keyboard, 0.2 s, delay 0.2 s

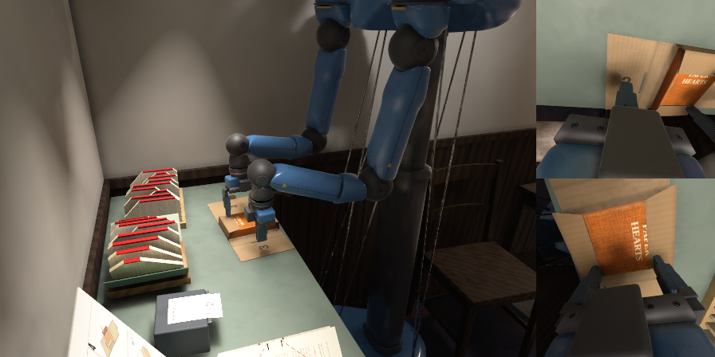R -92 638 1172, 5 99 -13, -92 0 -39, 94. L -27 630 993, -2 98 17, -35 -17 92, 0. Base. Camera 680, 0 41 91, 100 1 0

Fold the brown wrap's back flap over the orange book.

R> x1 L> a4 f4 s17 k3 q1 l1
